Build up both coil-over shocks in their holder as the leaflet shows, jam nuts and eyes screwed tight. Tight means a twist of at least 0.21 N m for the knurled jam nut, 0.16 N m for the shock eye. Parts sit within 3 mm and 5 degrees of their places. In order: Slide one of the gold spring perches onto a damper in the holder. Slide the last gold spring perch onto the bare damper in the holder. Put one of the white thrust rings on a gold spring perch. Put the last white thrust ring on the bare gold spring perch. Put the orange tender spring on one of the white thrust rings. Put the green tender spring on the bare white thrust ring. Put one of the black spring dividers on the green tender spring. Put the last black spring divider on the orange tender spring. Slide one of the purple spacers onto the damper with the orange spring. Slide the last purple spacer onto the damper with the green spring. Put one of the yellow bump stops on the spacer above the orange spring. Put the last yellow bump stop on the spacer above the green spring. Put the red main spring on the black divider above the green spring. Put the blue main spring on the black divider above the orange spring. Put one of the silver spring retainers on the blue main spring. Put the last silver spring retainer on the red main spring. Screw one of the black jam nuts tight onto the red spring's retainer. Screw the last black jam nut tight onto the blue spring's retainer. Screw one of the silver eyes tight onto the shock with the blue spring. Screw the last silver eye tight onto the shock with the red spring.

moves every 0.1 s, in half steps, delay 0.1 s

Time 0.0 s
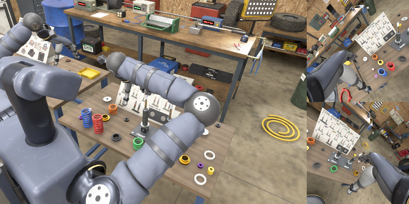C536 R486624429500600500562500579096t515488623i521606624m504606625r487607622l472604602e535584360 L398616490500600500438500421096t515512623i521394624m504394625r487393622l472396602e326615440

hold
B505500504
B516500515
B531501530
L504504509 B543502542
L502506512 B552502549
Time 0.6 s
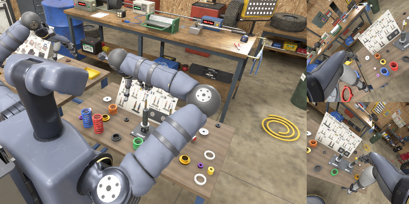C536 R486624439500600501557500582096t515488623i521606624m504606625r487607622l472604602e538584371 L394615494500600501443501418096t515512623i521394624m504394625r487393622l472396602e326615441

R499502508 B555502551
B553502550
B545502544
B534501533
B520501518
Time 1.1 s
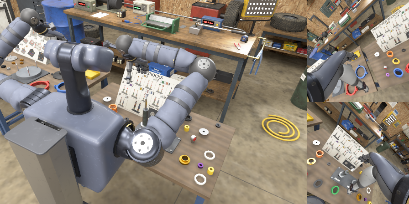C536 R482625474500600499541501591096t515488623i521606624m504606625r487607622l472604602e546584415 L381617511500600500459500409096t515512623i521394624m504394625r487393622l472396602e324615445

R501498492
L503496491
hold
R502498498
hold
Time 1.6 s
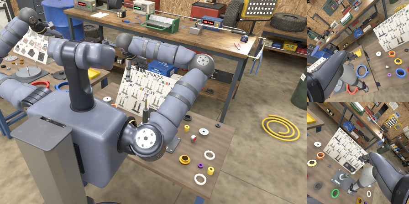C536 R481624476500600500539500592096t515488623i521606624m504606625r487607622l472604602e546584423 L380616512500600500461500408096t515512623i521394624m504394625r487393622l472396602e323615446

hold
hold
hold
Rm500499500
Ri498500500m500488501r500494501l500499500
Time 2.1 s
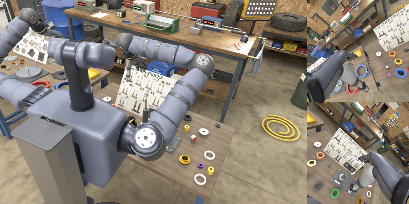C536 R481624476500600500539500592096t515488623i521606624m504606625r487607622l472604602e546584423 L380616512500600500461500408096t515512623i521394624m504394625r487393622l472396602e323615446

Ri496500500m500457488r500467498l502482507
Ri495500500m502443464r502439474l505451500
Rm502459455r502447453l507439474
Ri498500500m502483468r504473453l505459452
Rl503487463
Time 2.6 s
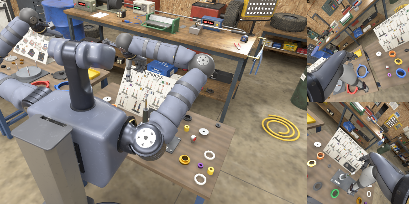C536 R481624476500600500539500592073t515488623i516604624m506546585r490542585l478542589e546584423 L380616512500600500461500408096t515512623i521394624m504394625r487393622l472396602e323615446

Rm500498493r500499492l500500483
Rr500500498
R504502497t500507501i500493501m500500497r500501496l500501497
R510504490t500512502i500489502
R523504480500496502500t500513501r500500498
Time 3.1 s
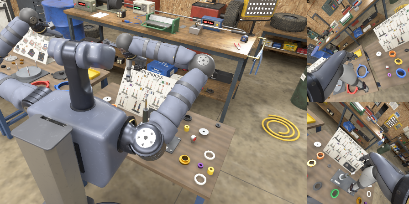C536 R481625476500600500539500592065t515492624i515600625m506543575r490540567l478539560e547584423 L380616512500600500461500408096t515512623i521394624m504394625r487393622l472396602e323615446

R537502467500490502500t500505500i500494500l501500500
R553504456501484504500t500503500i500496500
R567510445501476508500t500502500
R577520440502470510500t500512500i500490501m500500498r500500498l500500498
R581530441502464510500t500502500i500497500m500500499r500500499l500500499e594572390
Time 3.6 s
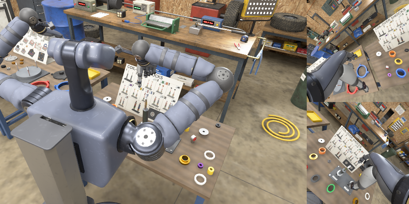C536 R495627465495600501524500597050t515503625i515591626m506544574r490540566l479539560e562590411 L380616513500600500461500408096t515512623i521394624m504394625r487393622l472396602e323615446

R579540443502460512500t500498500i500502500m500500501r500500501l500500501e583582373
R576548448500456512500m500500501r500500501l500500501e567590366
R573556452498452513500e547588366
R571564455497452515500e526576371
R568570459497450515500
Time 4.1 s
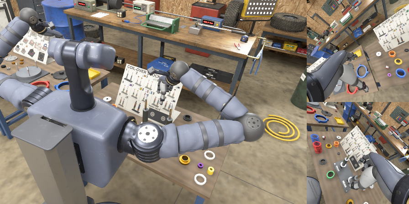C536 R515640450484599497483500599049t515503625i515591626m506544574r490540566l478539560e583613377 L380616512500600500461500408096t515512623i521394624m504394625r487393622l472396602e323615446

R565574464496448513500
R561580469494448513500
R558584473492448512500
R554586474492450510500
R551588477492452510500
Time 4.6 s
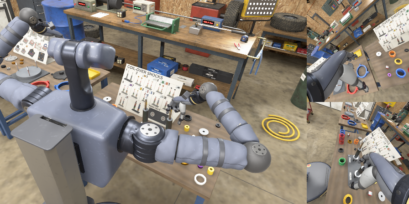C536 R532661440476595481439500580049t515503625i515591626m506544574r490540566l478539560e583625356 L380616512500600500461500408096t515512623i521394624m504394625r487393622l472396602e323615446

R547590479492452510500
R544592482491454508500
R540594483491458506500e501522542
R538594485491464504500
R534590488492470501500
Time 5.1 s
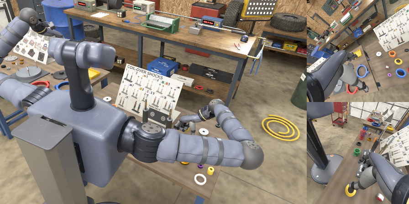C536 R545687434479591464412499548049t515503625i515591626m506544574r490540566l478539560e584632364 L380616512500600500461500408096t515512623i521394624m504394625r487393622l472396602e323615446

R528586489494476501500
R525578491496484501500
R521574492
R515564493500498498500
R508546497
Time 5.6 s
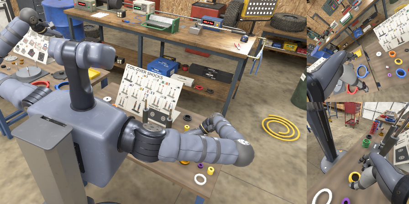C536 R552709431484589457406499534049t515503625i515591626m506544574r490540566l478539560e582641373 L380616512500600500461500408096t515512623i521394624m504394625r487393622l472396602e323615446

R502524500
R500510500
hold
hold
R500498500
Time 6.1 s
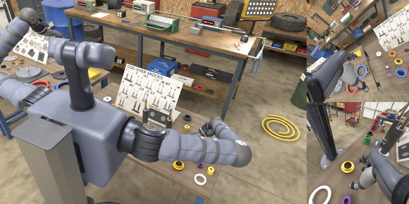C536 R553714431485589457406500534049t515503625i515591626m506544574r490540566l478539560e582643374 L380616512500600500461500408096t515512623i521394624m504394625r487393622l472396602e323615446

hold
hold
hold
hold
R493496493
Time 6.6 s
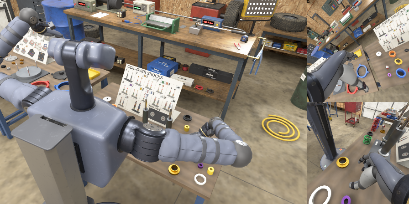C536 R553714431485589457406500534049t515503625i515591626m506544574r490540566l478539560e582643374 L380616512500600500461500408096t515512623i521394624m504394625r487393622l472396602e323615446

R485490484
R477486476e504486479
R470484469e505482471
R458484461e504486463
R451488456e503486459
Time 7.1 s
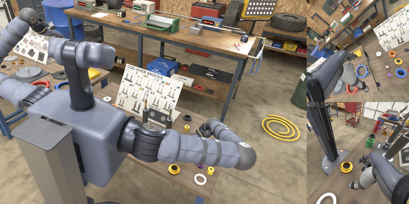C536 R546711425485589457406500534049t515503625i515591626m506544574r490540566l478539560e583640369 L380616512500600500461500408096t515512623i521394624m504394625r487393622l472396602e323615446

R456502459
R463514466500500502500
R478522478500500502500
R492522491
R498514498
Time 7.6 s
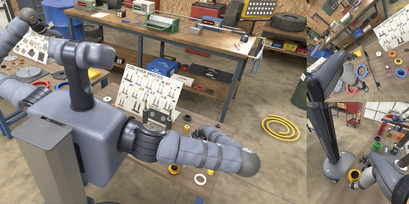C536 R537714416485589457406500533049t515503625i515591626m506544574r490540566l478539560e583639362 L380616512500600500461500408096t515512623i521394624m504394625r487393622l472396602e323615446

hold
hold
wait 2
R500510500
R500522500
R500528498
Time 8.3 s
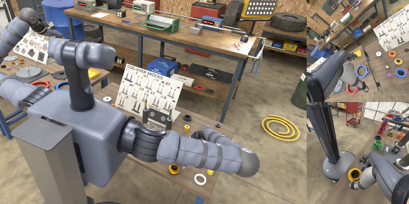C536 R537716416484589457406500533049t515503625i515591626m506544574r490540566l478539560e583640362 L380616512500600500461500408096t515512623i521394624m504394625r487393622l472396602e323615446

R500532500t500502500i500498500
R500530500t500503500
R500524498i500497500
R500512500t500503500
Rt500503500i500497500
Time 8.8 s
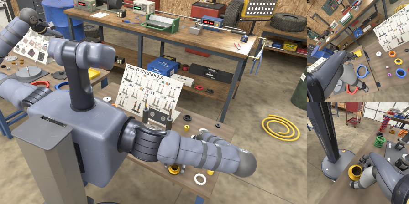C536 R537724416484589457406500533046t515506625i515588626m506544574r490540566l478539560e582643365 L380616512500600500461500408096t515512623i521394624m504394625r487393622l472396602e323615446

hold
Rt500506500i500494500
Rt500510500i500490500
Rt500499500i500499500
Rt500503499i500498499m500500499r500500499l500500499
Rt500508499i500492499m500500497r500500497l501500497
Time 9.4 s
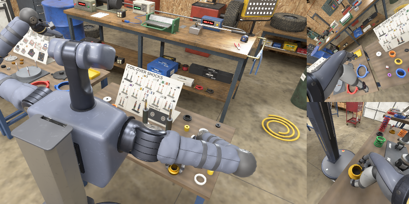C536 R537724416484589457406500533036t515512625i515582626m506544574r490540566l478539560e582643365 L380616512500600500461500408096t515512623i521394624m504394625r487393622l472396602e323615446

Rt501514498i501486498
Rm500500497r500500497l501501497
Rt501516498i501485498m500500497r500500497
Rm500500497r500500497l500500498
Rm500500497r500500497l500500498
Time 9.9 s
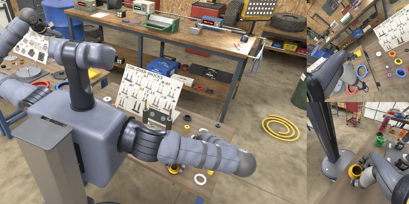C536 R537724416484589457406500533034t515514624i515580625m506544570r490540562l479540556e582643365 L380616512500600500461500408096t515512623i521394624m504394625r487393622l472396602e323615446

Rm500500497r500500497l500500498
R500498500
R500488500m501500497r500501498l500501498
R500474500
R500452500
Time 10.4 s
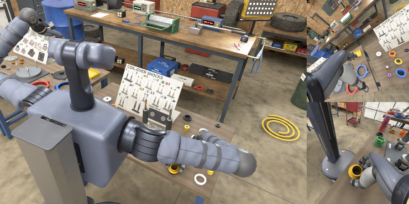C536 R537723416484589457406500533034t515514624i515580625m506544565r490540558l478540553e582643364 L380616512500600500461500408096t515512623i521394624m504394625r487393622l472396602e323615446

R500428502m500501498r500501499l500501499
R501410504
R499400508e504464487
R500396514t500515498i502485498r499501499
R500398520
